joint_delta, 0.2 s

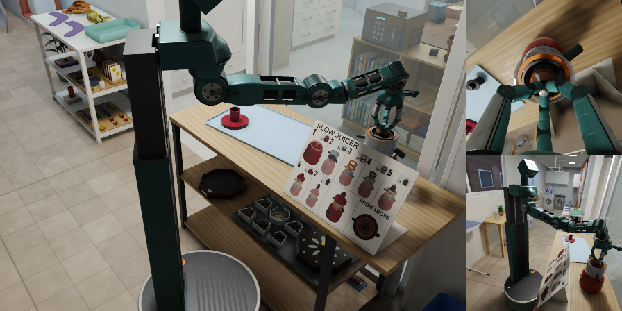R joints 0 77 31 35 -87 123, 714 62 250, 0 0 -100, -48 -88 0, 9, tips 0 -13 152, 11 6 152, -11 7 152. Torso joints 604. Base. Camera -2 -1242 1060, 10 82 -56, 99 -12 0

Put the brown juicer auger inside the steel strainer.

R500496500500505497515t501528481i471485478m535484472
